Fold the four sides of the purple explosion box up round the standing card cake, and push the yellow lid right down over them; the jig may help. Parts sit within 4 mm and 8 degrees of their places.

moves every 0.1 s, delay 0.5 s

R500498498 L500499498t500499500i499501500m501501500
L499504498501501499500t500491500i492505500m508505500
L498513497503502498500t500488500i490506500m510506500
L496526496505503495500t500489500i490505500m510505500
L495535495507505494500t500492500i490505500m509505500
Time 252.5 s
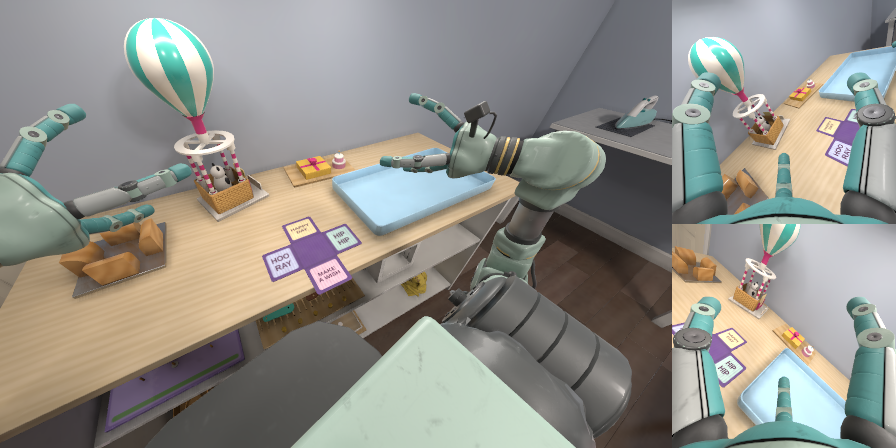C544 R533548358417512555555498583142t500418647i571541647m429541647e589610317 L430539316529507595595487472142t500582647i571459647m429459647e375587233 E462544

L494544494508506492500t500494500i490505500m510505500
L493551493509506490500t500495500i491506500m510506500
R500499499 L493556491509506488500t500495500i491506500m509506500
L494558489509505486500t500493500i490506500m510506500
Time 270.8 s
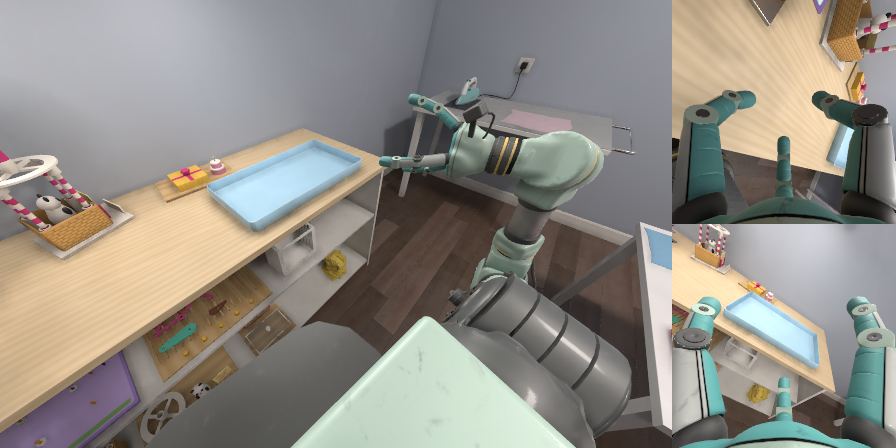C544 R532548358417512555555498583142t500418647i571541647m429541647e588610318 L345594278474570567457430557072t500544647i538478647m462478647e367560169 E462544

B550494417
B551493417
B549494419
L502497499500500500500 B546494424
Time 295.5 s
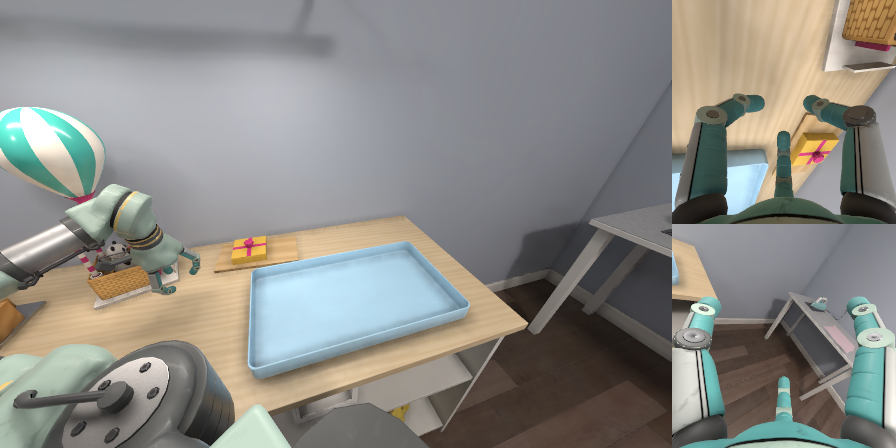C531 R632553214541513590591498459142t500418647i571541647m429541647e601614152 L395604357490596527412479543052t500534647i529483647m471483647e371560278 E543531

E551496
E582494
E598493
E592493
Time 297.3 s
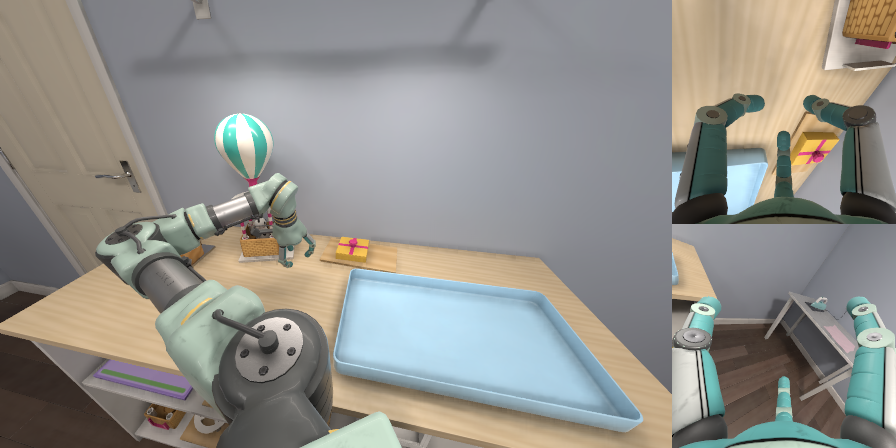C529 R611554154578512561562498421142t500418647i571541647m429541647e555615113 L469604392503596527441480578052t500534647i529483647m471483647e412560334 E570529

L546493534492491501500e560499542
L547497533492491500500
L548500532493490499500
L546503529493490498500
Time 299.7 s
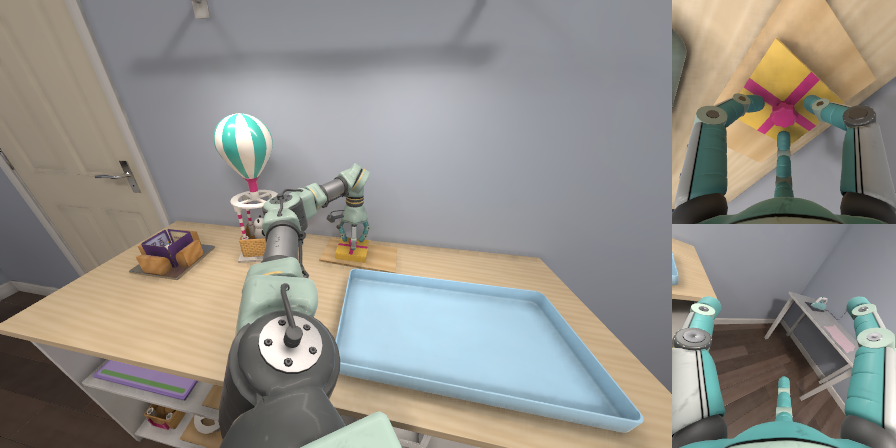C529 R611554154578513561562498421142t500418647i571541647m429541647e554615112 L514615422500600500416500554052t500534647i529483647m471483647e467561369 E570529

L500498499
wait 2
Lt500491500i493504500m507504500
Lt500487500i490506500m510506500
L500499499t500487500i490506500m510506500
L499500499t500488500i489506500m511506500
L499499499t500494500i491505500m509506500
L499497499t500497498i496502498m503502498
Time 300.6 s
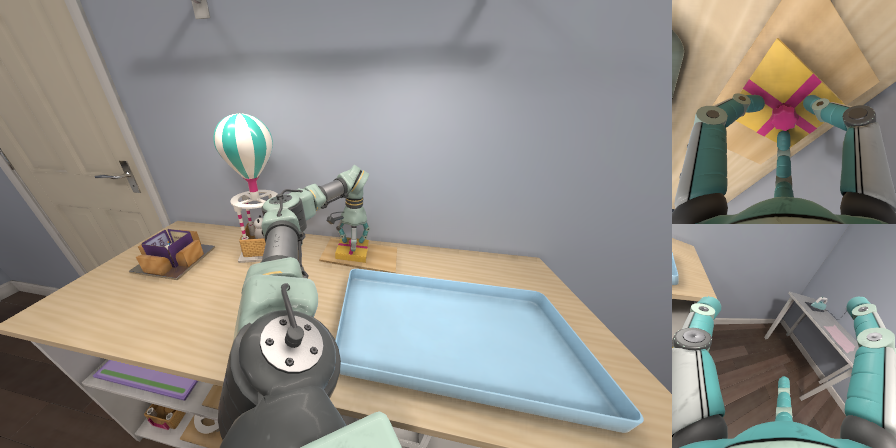C529 R611554154578513561562498421142t500418647i571541647m429541647e554615112 L514615422501600500416501554049t500532647i528484647m472483647e467561369 E570529

L499488499t500492495i490506493m511506493
L496479498500501500500t500485492i483510489m518509489
L483474494501501499500t500484492i481511489m519511489
L468476489502502499500
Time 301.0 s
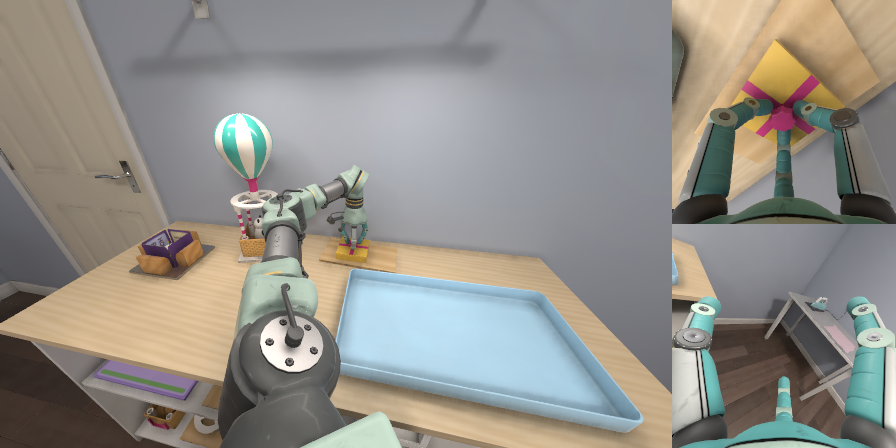C529 R611554154578513561562498421142t500418647i571541647m429541647e554615112 L514615422501600500416501554025t500519648i519489647m481489648e467561369 E570529

L453480483503502498500
L447484478502503498500e441484479
L445488471501503498500e439486474
L447490465501504499500e441489470
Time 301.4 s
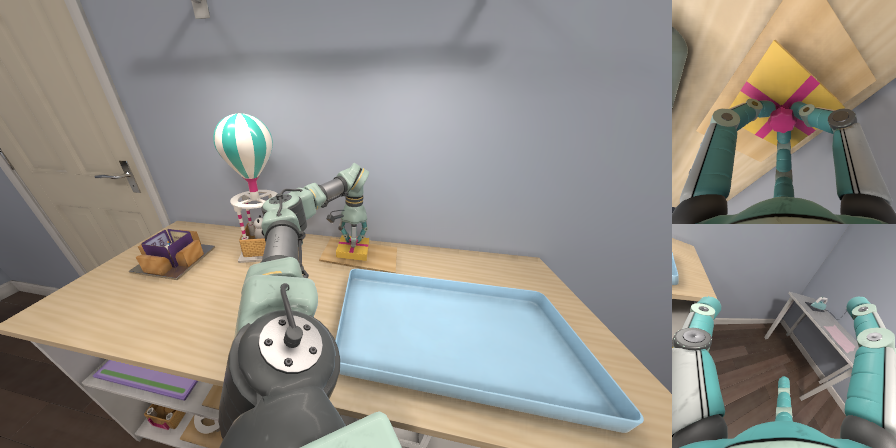C529 R611554154578513561562498421142t500418647i571541647m429541647e554615112 L513611422501600500416501554021t500517646i517490646m484490646e466560368 E570529

L450492460500504499500e444490467
L452492457500504500500e447493464
L454492455499504500500
L456491454499504500500
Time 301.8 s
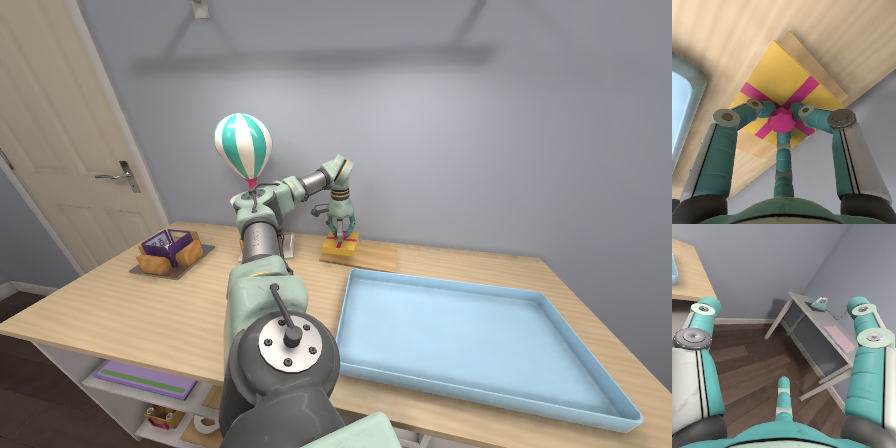C529 R611553154578512561562498421142t500418647i571541647m429541647e555615112 L495604415503600504418501557021t500517646i517490646m484490646e446554362 E570529

L458491455499503500500
L461490458499503500500
L466491463500503500500
L472493470
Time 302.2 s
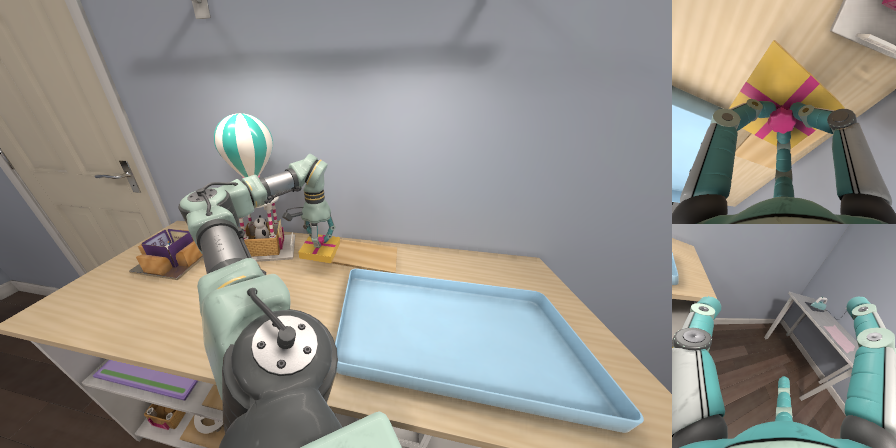C529 R611554154578512561562498421142t500418647i571541647m429541647e555615113 L478602400504600504421501561021t500517646i517490646m484490646e426552349 E570529

L483495481
L492497491499501500500
hold
hold
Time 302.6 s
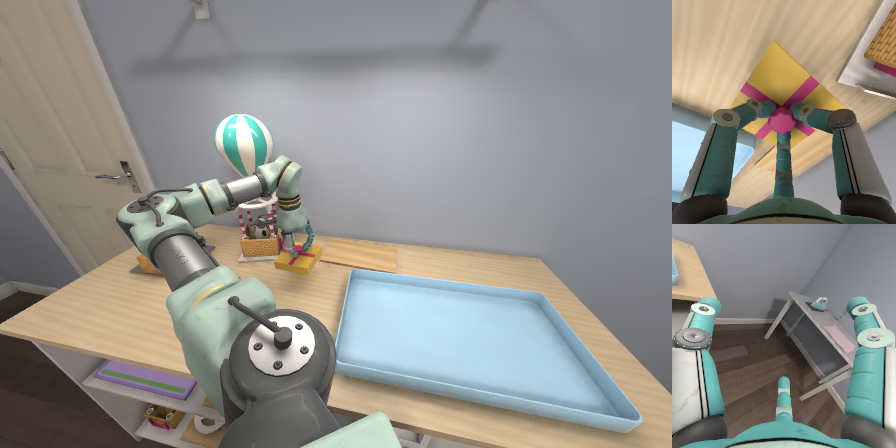C529 R611554154578512561562498421142t500418647i571541647m429541647e555615113 L466600387504600504423501564021t500517646i517490646m484490646e412549334 E570529

hold
hold
hold
Lt500486493i483512490 B497501500
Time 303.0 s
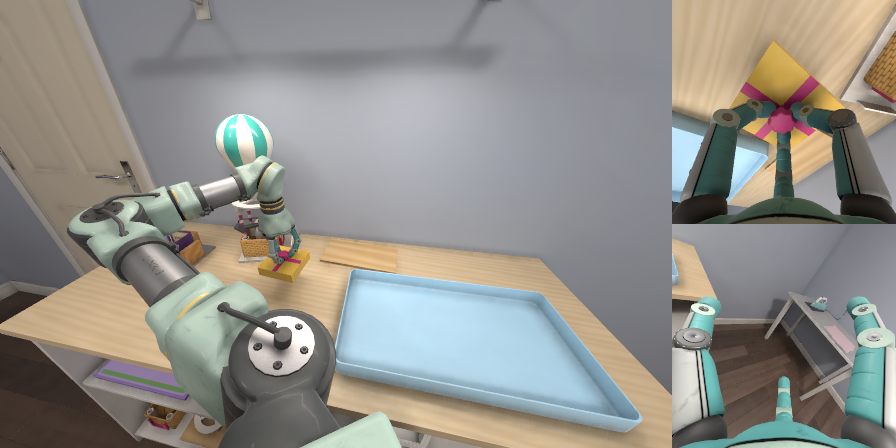C529 R611554154578512561562498421142t500418647i571541647m429541647e555615113 L460598381504600504424501565021t500517646i517490646m484490646e409548329 E570529

B489504501
B477508501
B464513502
B452517503
B443520504
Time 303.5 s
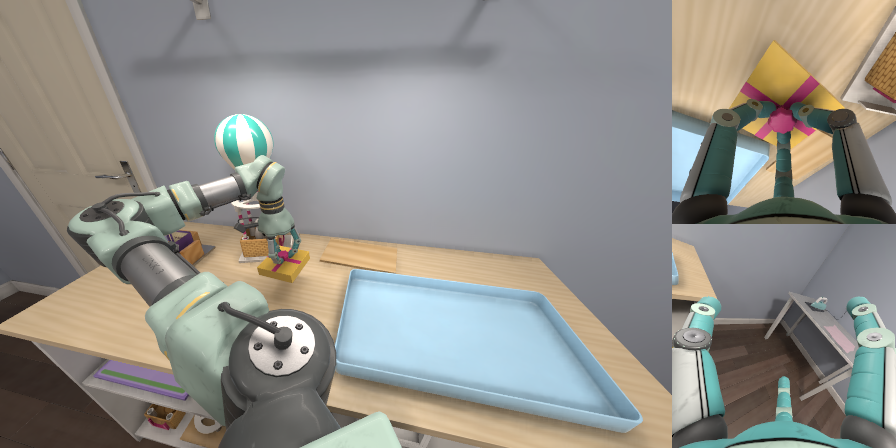C529 R611554154578512561562498421142t500418647i571541647m429541647e554615113 L460598381504600503424501565021t500517646i517490646m484490646e408548329 E570529

B438522504
B435522503
B435522503
B438521503
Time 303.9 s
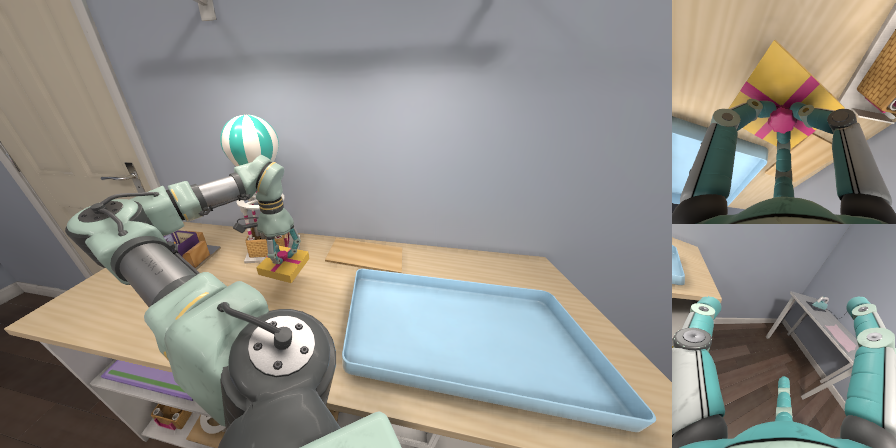C529 R610554154578513561562499421142t500418647i571541647m429541647e553615113 L459598380504600503424501565021t500517646i517491646m484490646e407548328 E570529

B444520504
B452517503
B463513503
B475509501
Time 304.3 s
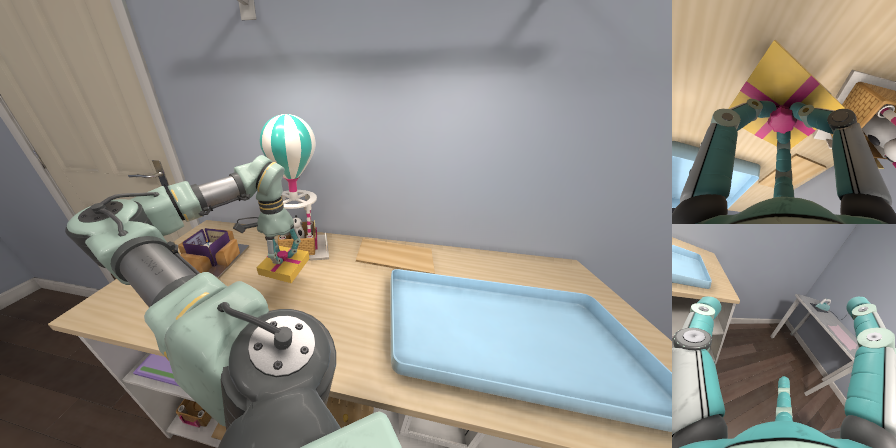C529 R611554154578512561562498421142t500418647i571541647m429541647e551615112 L460598380504600503424501565021t500517646i517491646m484490646e405548328 E570529

B488504501
hold
hold
hold
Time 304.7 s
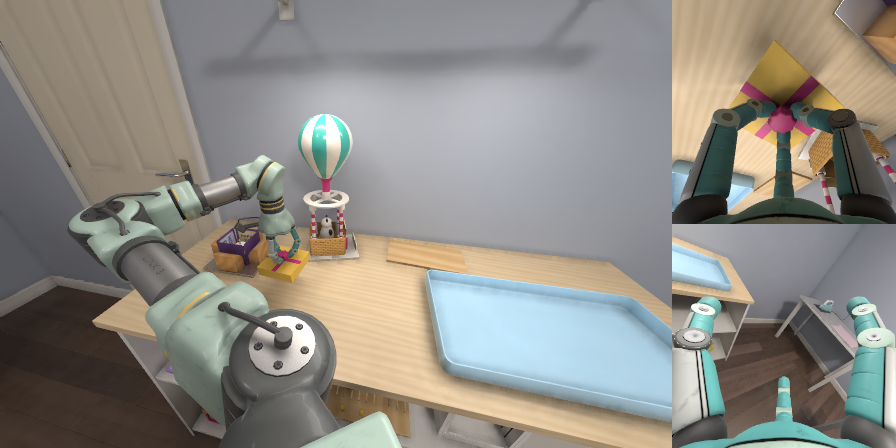C529 R611553154578512561562498421142t500418647i571541647m429541647e555615113 L460598381505600503424502565021t500517646i517491646m484490646e408548329 E570529

hold
hold
hold
hold
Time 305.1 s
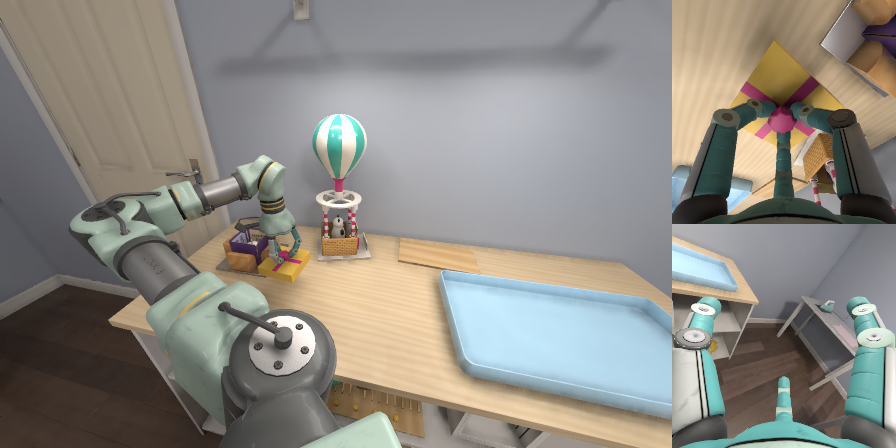C529 R611554154578512561562498421142t500418647i571541647m429541647e555616113 L460598381504600503424501565021t500517646i517491646m484490646e410548329 E570529

hold
L494493506
L486488513500499501500
L476481522500498502500
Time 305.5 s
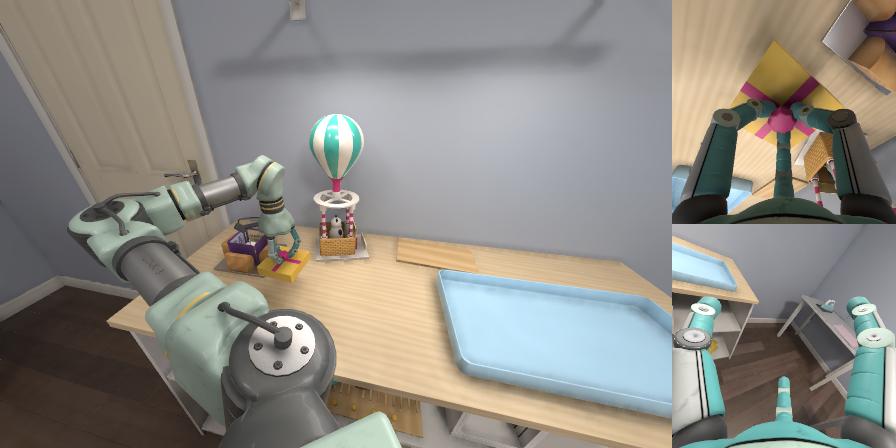C529 R611554154578512561562498421142t500418647i571541647m429541647e555615113 L460598381504600503424501565021t500517646i517491646m484490646e409548329 E570529

L469478528500497502500
L463475535500496502500
L459475539500496502500
L456480543499496502500e518483517
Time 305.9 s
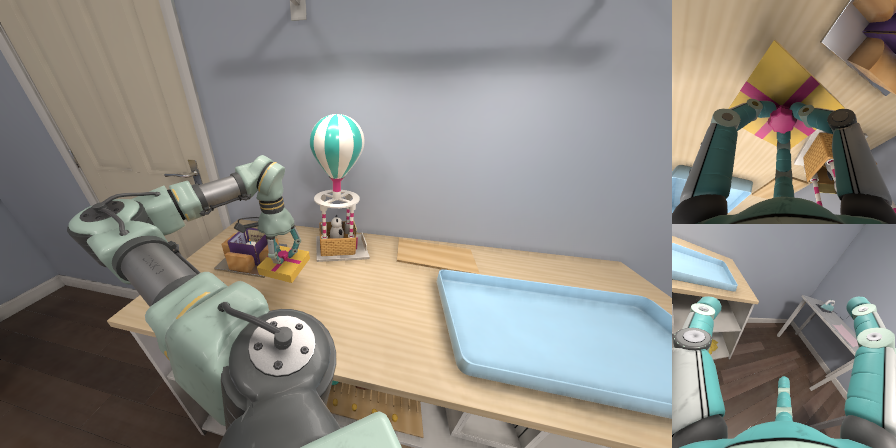C529 R611554154578512561562498421142t500418647i571541647m429541647e555615113 L458597383504600503424501565021t500517646i517491646m484490646e409547329 E570529

L454486544499495502500e522489524
L455495544499495501500
L456500542499495501500
L461504536500495501500
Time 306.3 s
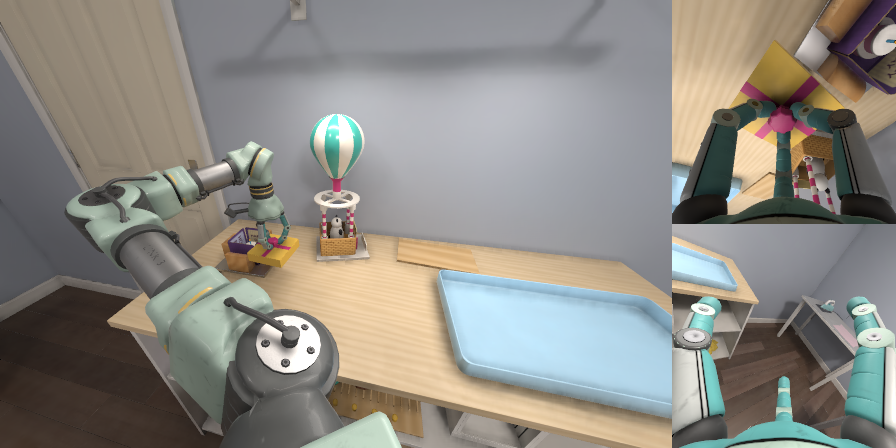C529 R611554154578512561562498421142t500418647i571541647m429541647e555615113 L448590392502600503422500562021t500517646i517491646m484490646e412538331 E570529

L468504529500496501500
L480503518
hold
hold
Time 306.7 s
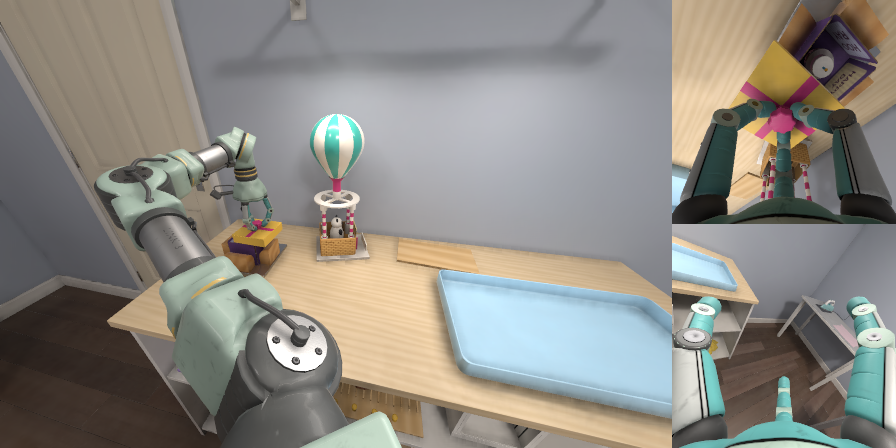C529 R611554154578512561562498421142t500418647i571541647m429541647e555615113 L430586410501600500418500557021t500517646i517491646m484490646e421535340 E570529

hold
hold
L500500497503499502500
L501503495505499504500
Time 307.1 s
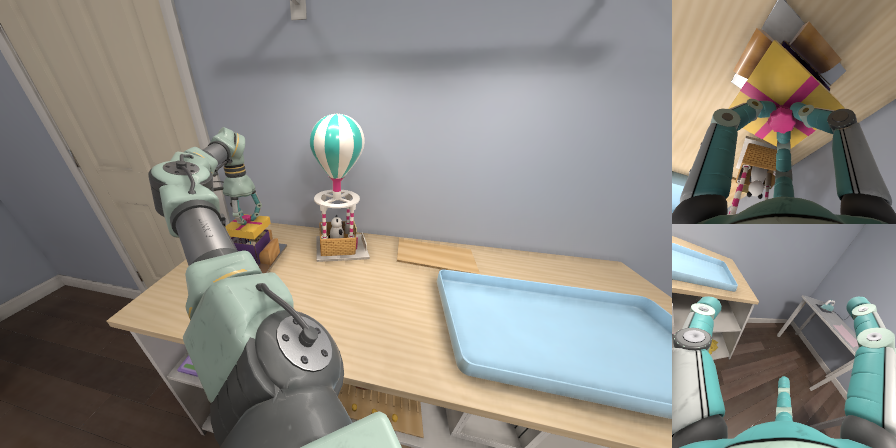C529 R611554154578513561562498421142t500418647i571541647m429541647e555615112 L421588418500600500416500554021t500517646i517491646m484490646e430537348 E570529

L501504493507499505500
L501505493507499504500
L501506495505499502500
L501508497
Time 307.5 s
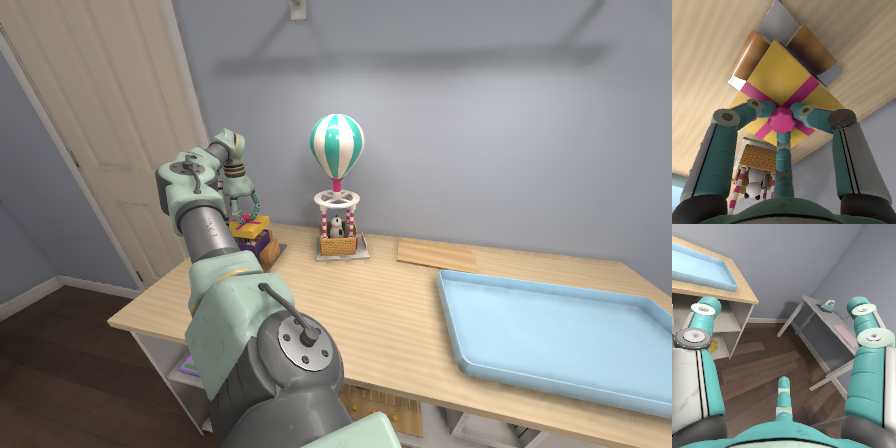C529 R611554154578513561562498421142t500418647i571541647m429541647e555615113 L421588418499600501416499554021t500517646i517491646m484490646e429537348 E570529

L500508498
L500507499
L498505501
L498503502
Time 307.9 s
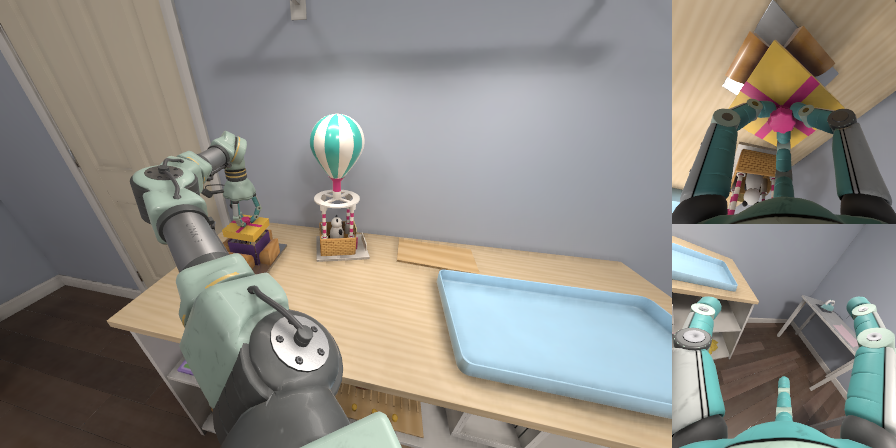C529 R611554154578512561562498421142t500418647i571541647m429541647e555615113 L422590416494599509415490553021t500517646i517491646m484490646e421538341 E570529

L497501503
L497500504
L497500503498500499500
L498501502497500498500
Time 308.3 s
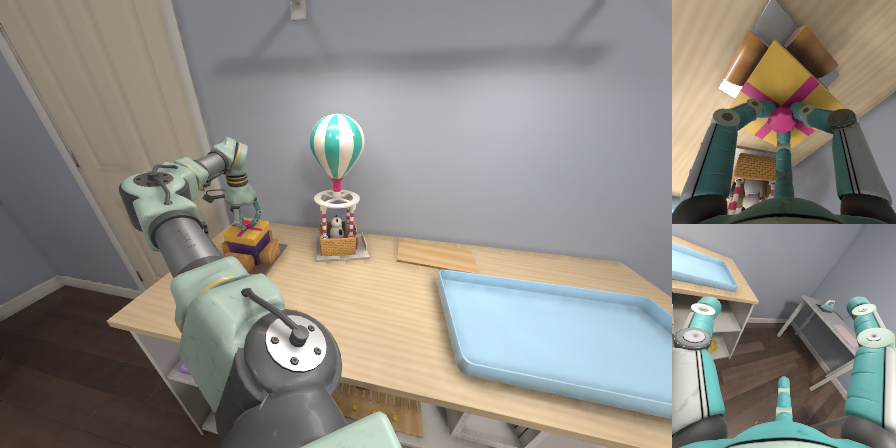C529 R611554154578513561562498421142t500418647i571541647m429541647e555615113 L422593416494599509415490552021t500517646i517491646m484490646e420540341 E570529

L498502501496500497500i483512490m517512490
L499503501496500497500
L499504500496500498500
L500505499497500498500
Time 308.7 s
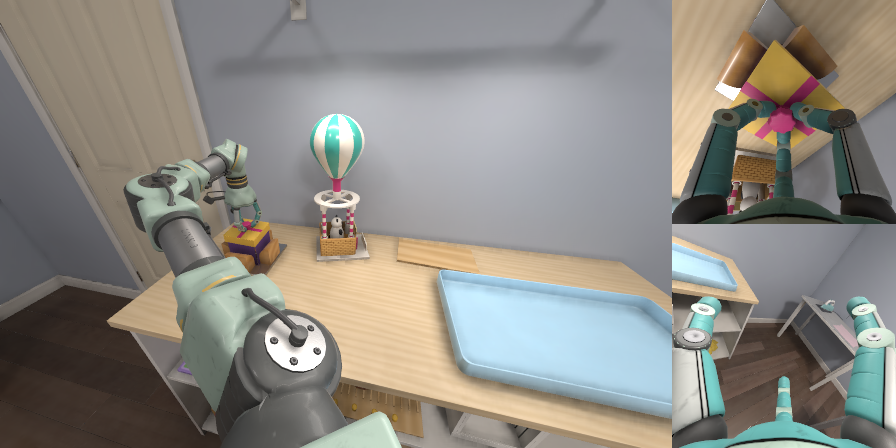C529 R611554154578512561562498421142t500418647i571541647m429541647e555615113 L421594418494599509415490552021t500517646i517491646m484490646e422541343 E570529

L500506499498500499500
L500507498498500499500
L500508498
L500508499
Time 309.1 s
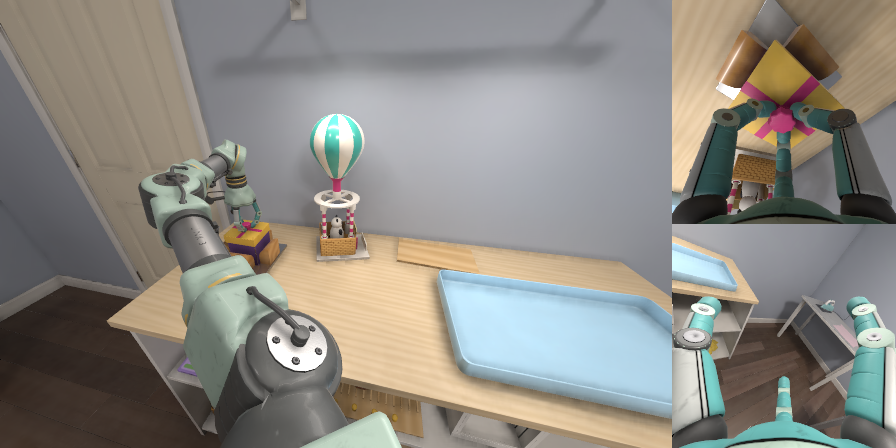C529 R611554154578512561562498421142t500418647i571541647m429541647e555615113 L421595418498600504415496553020t500517646i517491646m484490646e425541346 E570529

L500508499
L500506499
L499502499
L499498499
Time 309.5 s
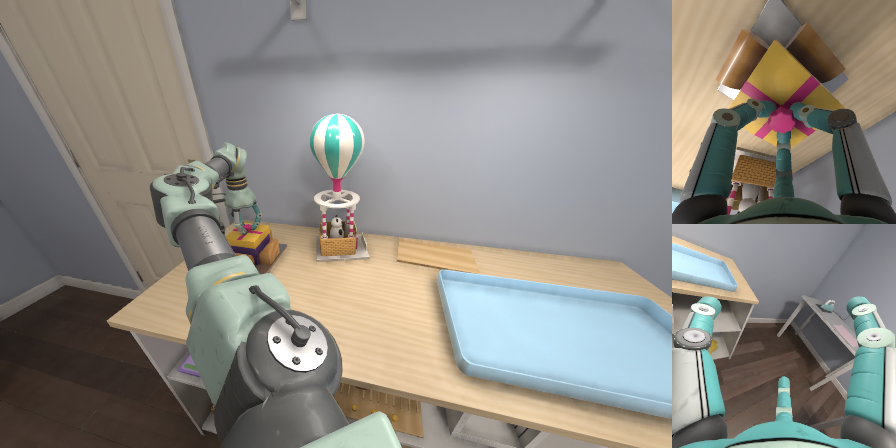C529 R611554154578512561562498421142t500418647i571541647m429541647e555615113 L421598418499600501415499553020t500517646i517491646m484490646e427543348 E570529

hold
hold
Lt500489495i487509493m512509493
Lt500496499i495503498m504503498
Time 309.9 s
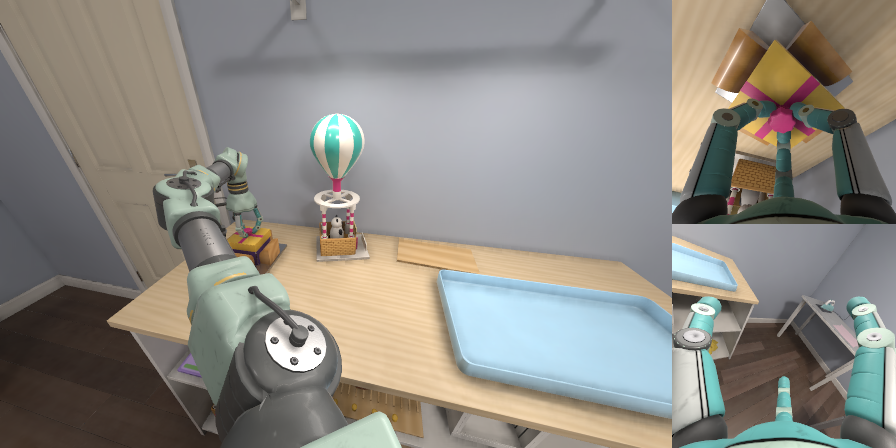C529 R611554154578512561562498421142t500418647i571541647m429541647e555615113 L421601418499600500415499553020t500517646i517491645m484490646e426544348 E570529

Lt500501500i501500500m499500500
Lt500502500i502499500m498499500
L500497499t500503500i503499500m498499500
L500496499t500504500i503498500m497498500
L500488499t500515500i512493500m488493500
L500479498t500517500i516490500m484491500
L500467496502501501500t500512500i510494500m488493500e498485494
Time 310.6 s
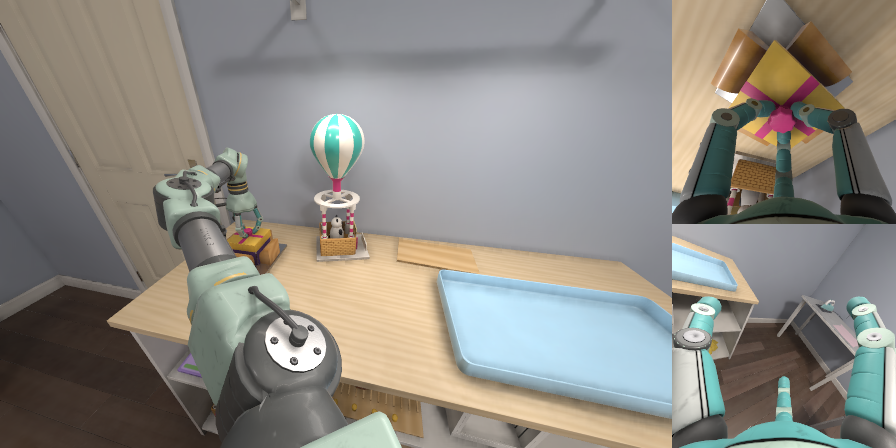C529 R611554154578512561562498421142t500418647i571541647m429541647e555615113 L421601418499600500415499553024t500519646i518490646m482490646e426544348 E570529

L502460493505502502500i503498501m495498501
L504456487510503504500m500500501
L507455480514504506500
L510458473516505508500
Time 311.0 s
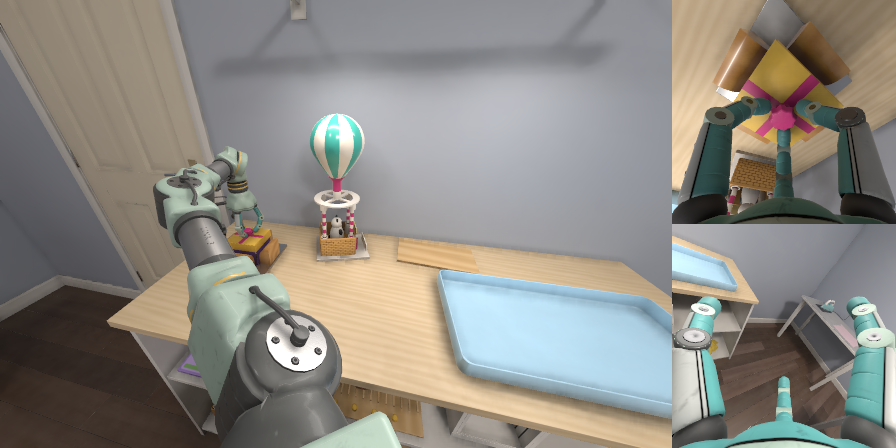C529 R611554154578512561562498421142t500418647i571541647m429541647e555615113 L421598418499600500415499553047t500532646i528484646m473484646e427542348 E570529

L512463470516505508500
L513470471514504507500e474494461
L512476475512503506500
L508484483
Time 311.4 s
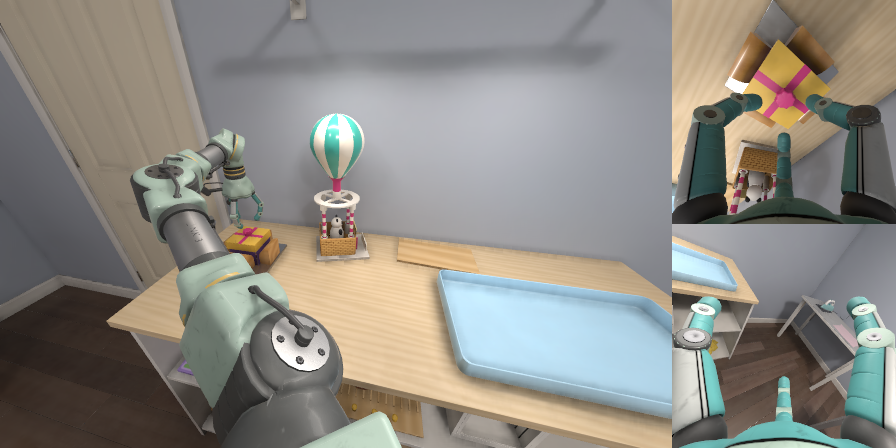C529 R611554154578513561562498421142t500418647i571541647m429541647e555615113 L423582414493599513418487556057t500536646i531482647m468482647e420535339 E570529

L504492492503501502500
L501498498500501500500
hold
hold
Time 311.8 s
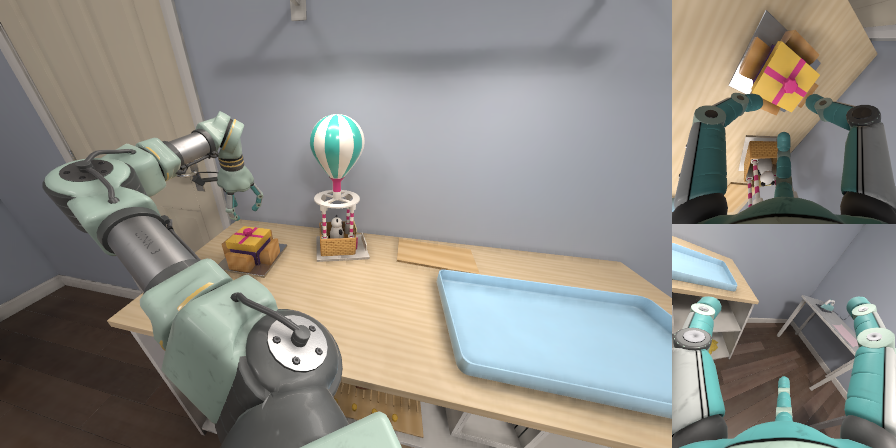C529 R611554154578512561562498421142t500418647i571541647m429541647e555615113 L426572406486595529422471556056t500536646i531482647m469482647e410531325 E570529

hold
hold
hold
hold
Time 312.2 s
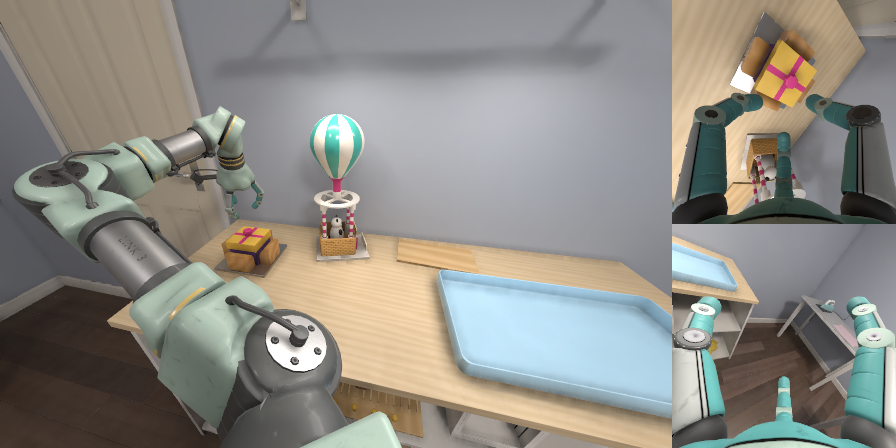C529 R611554154578512561562498421142t500418647i571541647m429541647e555615113 L427570404485594532423469556056t500536646i531482647m469482647e409531322 E570529

hold
hold
hold
hold
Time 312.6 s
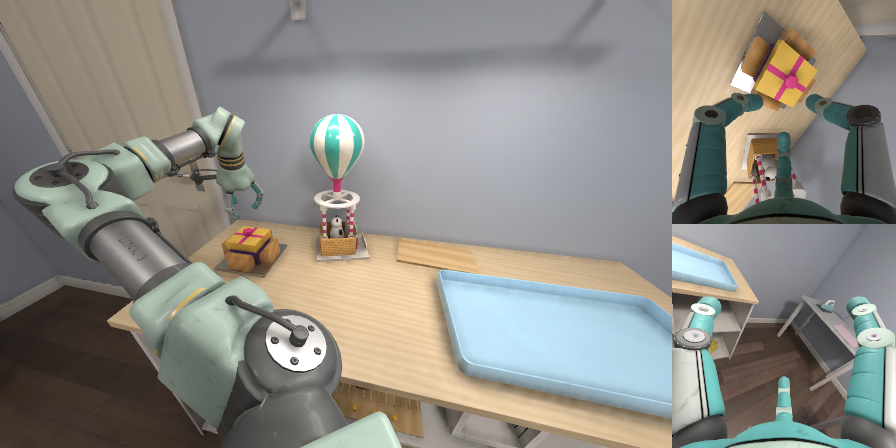C529 R611554154578512561562498421142t500418647i571541647m429541647e555615113 L427570404485594531423469556056t500536646i531482647m469482647e409531322 E570529

hold
hold
hold
hold
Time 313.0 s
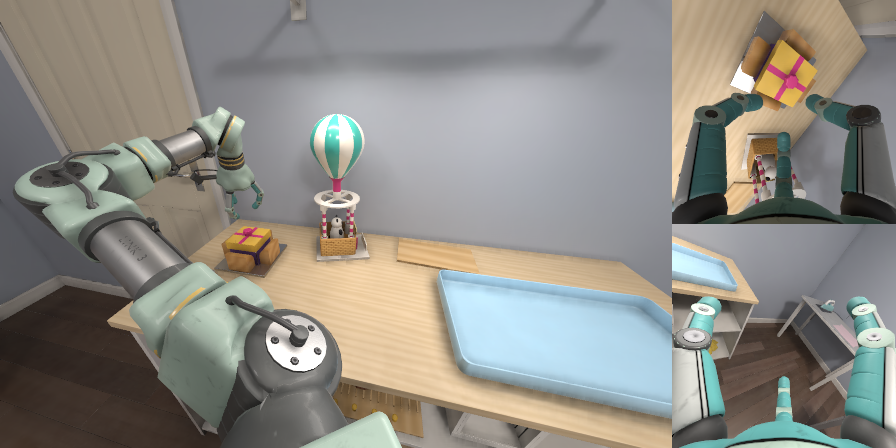C529 R611554154578512561562498421142t500418647i571541647m429541647e555615113 L427570404485594531423469556056t500536646i531482647m469482647e409531322 E570529

done
